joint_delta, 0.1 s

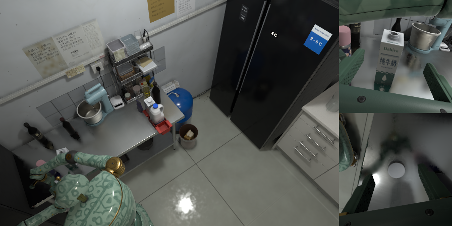R joints 92 -6 -113 44 -102 84 -69, 574 8 66, 1 -1 -100, 100 7 1, 70. L joints 93 26 -117 131 -3 -74 -53, 433 -56 236, 69 -71 -14, -72 -69 0, 96. Torso joints 323. Base. Camera -503 32 1771, 28 -47 -84, -89 -46 -3

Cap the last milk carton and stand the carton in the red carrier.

R499500500500500498502500 L500500500500500501500500 B500500500
